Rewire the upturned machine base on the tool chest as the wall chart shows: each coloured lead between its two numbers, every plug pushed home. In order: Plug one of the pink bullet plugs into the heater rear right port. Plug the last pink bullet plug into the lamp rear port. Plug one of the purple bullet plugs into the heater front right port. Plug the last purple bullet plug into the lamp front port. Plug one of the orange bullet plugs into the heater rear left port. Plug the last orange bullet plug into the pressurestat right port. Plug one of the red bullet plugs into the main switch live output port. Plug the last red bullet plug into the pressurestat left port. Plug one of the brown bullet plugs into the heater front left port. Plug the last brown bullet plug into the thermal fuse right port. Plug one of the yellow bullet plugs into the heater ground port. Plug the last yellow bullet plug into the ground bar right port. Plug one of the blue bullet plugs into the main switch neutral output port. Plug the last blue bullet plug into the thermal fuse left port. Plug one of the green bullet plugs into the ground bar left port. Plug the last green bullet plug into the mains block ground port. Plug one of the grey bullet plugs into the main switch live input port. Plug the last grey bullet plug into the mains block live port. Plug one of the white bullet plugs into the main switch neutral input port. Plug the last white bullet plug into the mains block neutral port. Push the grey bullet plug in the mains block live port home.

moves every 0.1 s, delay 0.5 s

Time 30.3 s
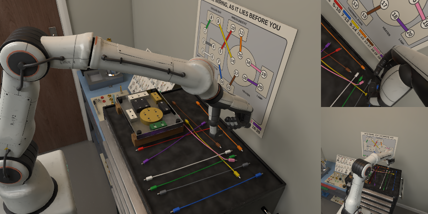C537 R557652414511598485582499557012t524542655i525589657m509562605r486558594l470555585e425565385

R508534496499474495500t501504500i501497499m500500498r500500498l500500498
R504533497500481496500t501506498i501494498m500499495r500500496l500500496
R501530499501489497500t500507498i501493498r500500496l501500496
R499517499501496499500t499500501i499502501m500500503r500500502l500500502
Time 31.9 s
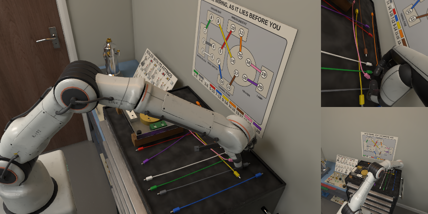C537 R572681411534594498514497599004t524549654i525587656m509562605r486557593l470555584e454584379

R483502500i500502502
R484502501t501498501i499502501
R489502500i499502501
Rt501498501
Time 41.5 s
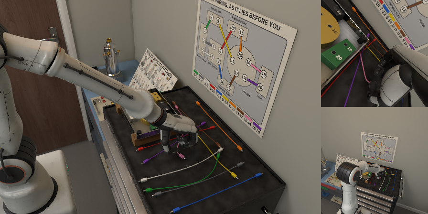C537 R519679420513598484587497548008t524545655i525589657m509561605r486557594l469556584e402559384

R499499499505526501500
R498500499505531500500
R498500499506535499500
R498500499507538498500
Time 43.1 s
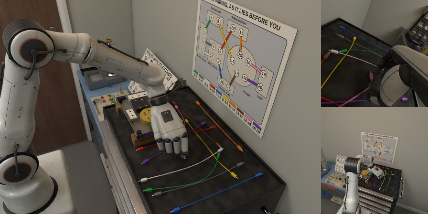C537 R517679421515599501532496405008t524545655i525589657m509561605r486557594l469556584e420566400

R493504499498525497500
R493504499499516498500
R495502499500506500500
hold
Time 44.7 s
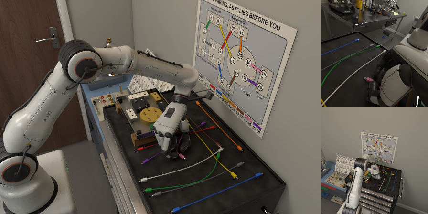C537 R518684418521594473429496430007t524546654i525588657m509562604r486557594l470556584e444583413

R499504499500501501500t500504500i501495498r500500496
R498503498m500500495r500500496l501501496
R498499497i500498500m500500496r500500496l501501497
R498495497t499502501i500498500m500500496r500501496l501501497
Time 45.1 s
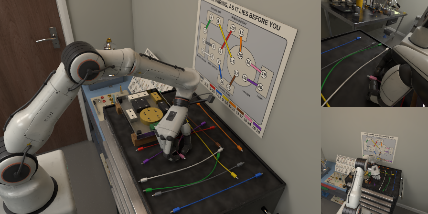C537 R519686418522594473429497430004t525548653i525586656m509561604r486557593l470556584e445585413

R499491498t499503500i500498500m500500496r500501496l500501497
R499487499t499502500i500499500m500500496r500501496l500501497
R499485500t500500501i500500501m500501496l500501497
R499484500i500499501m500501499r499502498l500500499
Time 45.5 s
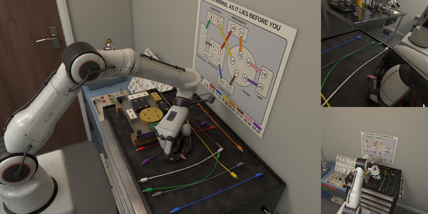C537 R519686418521594473428497430000t526551652i526581654m509562598r486557589l470557580e446585413

R500489499t500501500m500501501r499501500
Ri500498500m500500502l500499501
Rm500500502r500500501
Rt500502499i500498499l501499501
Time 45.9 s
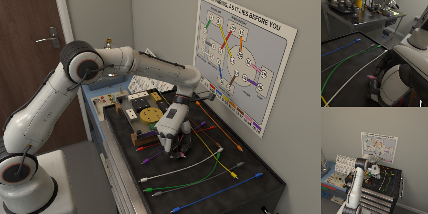C537 R519682418521594473428496430000t525552653i526581655m509562593r486558584l470558575e445584412

R499496499500500499500r500500501
R499482499502500497500i500498499
R499465499504500494500t500502500
R498452499505500492500t500503500i500497499r500501499
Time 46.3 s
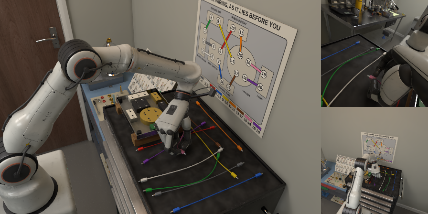C537 R519679418521594473428496430000t525552654i526580656m509563593r486559583l469558575e444583412

R498445499506500491500t500502500
R499443499506500490500t500503499l500501499
R499444498506500490500i501496498m500500499r500501499
R499443498505496490500t501504498m500501497r500501498l500501498
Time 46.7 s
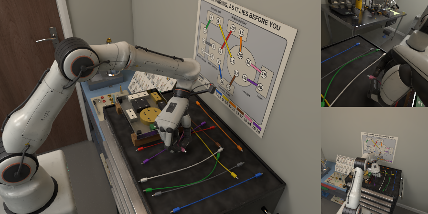C537 R519676418523594474428498430000t525552654i526580656m509563594r486559584l469557576e442581411

R499443499505491492500t501503499r500501498
R498443502503485494500m500501497r499501498l501501498
R499445508501478496500t501504498i501495497r499501498
R500455523498471499500t501505498l500501499
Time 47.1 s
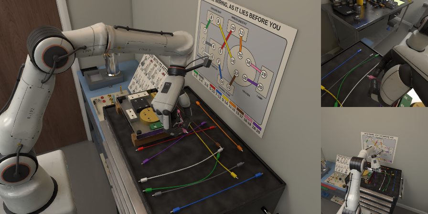C537 R520650418538591484430517431000t525553654i526580656m509563594r486560583l469558576e430570403

R501466537494466501500i501494497m500500499l500500499
R501481547490464503500t500505498r500500499
R502493551487463506500t500506498
R503498553485462507500
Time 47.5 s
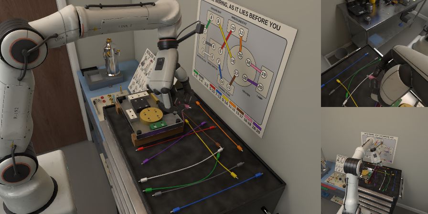C537 R520624420549587498446529421000t525553654i526580656m509564591r486561581l469559573e417563396

R502500551484464507500
R502500551483464506500
R504500548483465506500
R515499532481467507500
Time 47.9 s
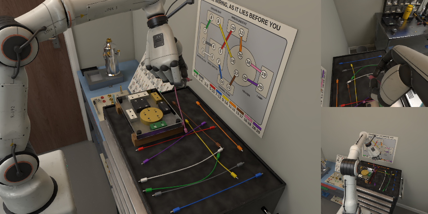C537 R520612437542590513492518402000t526553654i526580656m509564589r485561580l469559572e411562396

R526500510479473507500
R534500484477477508500
R534500464477481509500
R532499453476483510500
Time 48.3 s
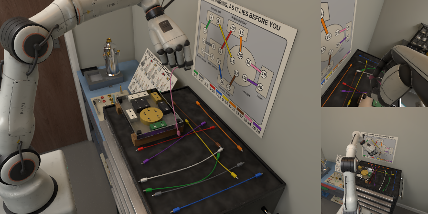C537 R520612460524597506545495411000t525554654i526580656m509564589r486561580l469559572e415565406

R526500450476485511500
R515501448475487512500
R503501446475488514500
R489501448476488515500
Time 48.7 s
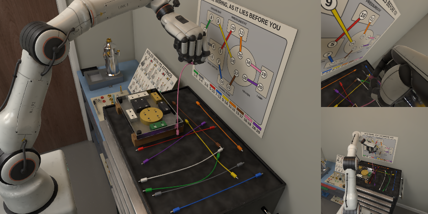C537 R531612460513597480577477440000t525554654i526580656m509564589r486561580l469559572e422571414

R480503451477489516500
R477510457480491516500
R481518468485494514500
R489523480490497510500
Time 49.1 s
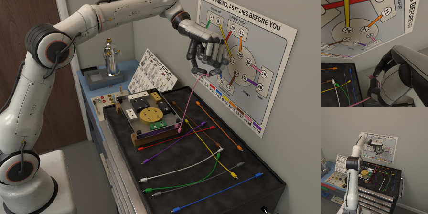C537 R539611437503585447592477468000t525554654i526580656m509564589r486561580l469559572e426571410

R495523492494500506500
R494518505497501503500
R488515514t501504498
R481516521t500502499i500496498
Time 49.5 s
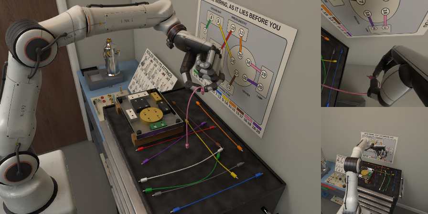C537 R531612416496564423599493489000t525554654i526580656m509564589r486561580l469559572e419566402

R477520527t501503499
R474524532i501495498
R473527535t501505498i501494497
R472527535
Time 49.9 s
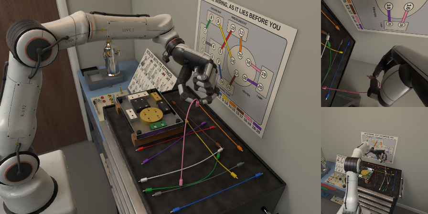C537 R528621415492557418600500490000t525554654i526580656m509564589r486561580l469559572e420566402

R472528535t500506498
R472530534i501493497
R473530533
R476530530
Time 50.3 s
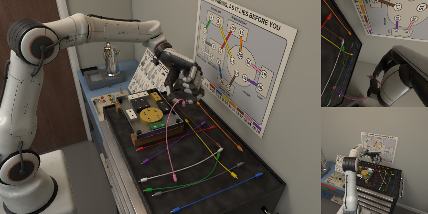C537 R518631428493557418600499490000t526553654i526579656m509564589r486561580l469559572e418567407

R479531526
R486530516
R492527508
R497515501
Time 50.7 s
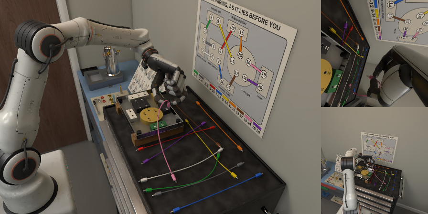C537 R506644444493557418600499491000t526553654i526579657m509564589r486561580l469559572e418570416

hold
hold
Rt501504498i501495497
R500499499t500502499i500497498m500500501l501500501
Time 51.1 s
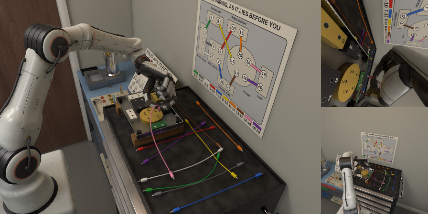C537 R498657454492556418600499490000t525553654i526579657m509564589r486561580l469559572e419575425

Rm500500502r500499502l501499502
Rm500499503
Rm500499503r500499502l501499502
hold
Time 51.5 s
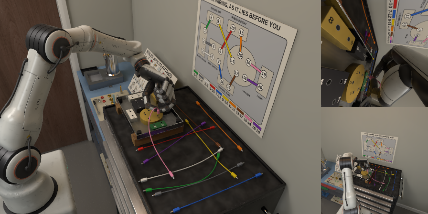C537 R497660454492557418599500490000t525553654i526579657m509564589r486561580l469559572e420577426

hold
hold
hold
hold
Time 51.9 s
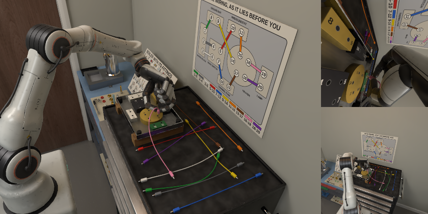C537 R498660454492557418599500490000t525553654i526579657m509563591r486560581l469558574e420577426

hold
hold
hold
hold
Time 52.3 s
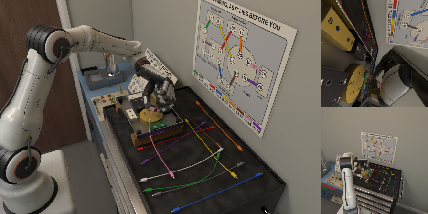C537 R498660454492557418599500490000t525553654i526579657m509563593r486560582l469558575e420577426

hold
R497503502496500501500t501504499i501496498m500500501r500500501l501500501
R495506506493500501500t501504498i501495497m500501499r500501499l501500499
R497507505t501505498m500501498r500501498l500501498
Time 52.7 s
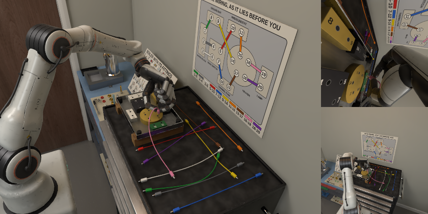C537 R498660454492557418599500490000t525553654i526579657m509563593r486560582l469558575e420577426

R498506500t500506497i501494496m500501497r500501497
R499503498500500500500t500507497i501493496
R499501499t500504498i501495497m500500498r500501498l500501499
R500501501
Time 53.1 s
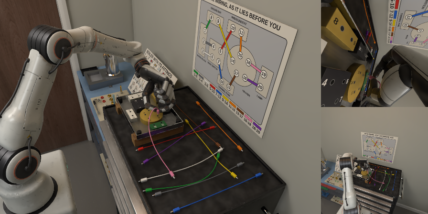C537 R497661455491554416599500490000t526553655i526579657m509563593r486560583l469558575e420578427

R500501502
R501501502t501505498
R501501502t501506498i501494497
Rt501507497i501493496
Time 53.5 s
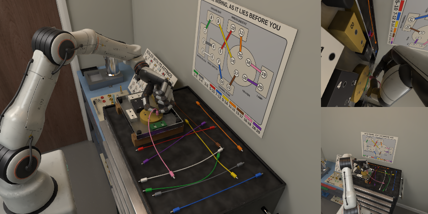C537 R496663456491552415599500490000t526553654i526579656m509564590r486561580l469559573e421580430

R499501499t502508497i502492496
Rt502509496i502491495
Rt502510496i502490495
hold
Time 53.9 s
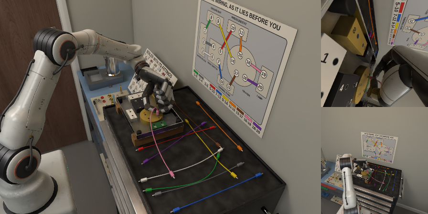C537 R497663457491552415600500490000t525553654i526579656m509564589r486561579l468560572e421581431

hold
R499501498t503516492i503485491m500500501r499500500
R499502498t504520490i504482489
R499503498t504520489i504481488m500501500
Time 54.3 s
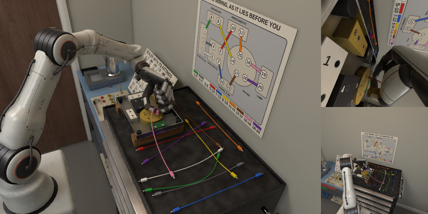C537 R497664458492552415600500490000t525553654i526579656m509564589r486561579l468560572e422582432

R499503498t503516492i503485491m500500499
R499503498t501505498i501495498
Rt501499500i501500500m500499500
Rt501498500i501501500
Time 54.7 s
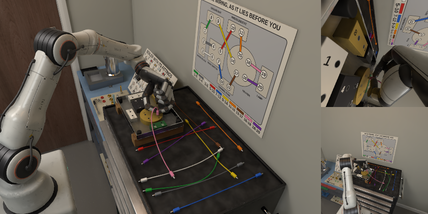C537 R497664458492552415600500490000t525554655i527579656m509564590r486561579l468560572e422582432

Rt500497500i500502500
Rt500497500i500503500
Rt500497500i500503500
Ri500503500m500499506r500499502l500499502
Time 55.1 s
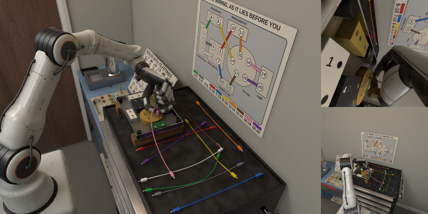C537 R497664458492552415600500490000t524554655i526579656m509564589r485561580l468560572e422582432

Ri499502500m500498510r500500505l501497507
Rm499499512r500498505l501498505
R499498497t499500500m499500509r500497509l502498507
R499492493m500500503l500500504
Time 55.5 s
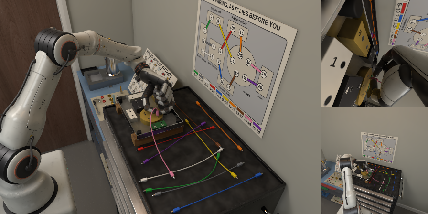C537 R497665458491552415599500490001t525550655i527582656m509563589r485561580l468560572e422582432

R499487489m500501503r500501505l501500502
R499490491r500500503l500500502
Rr500500503l501500502
R500499499m500500501r500499502
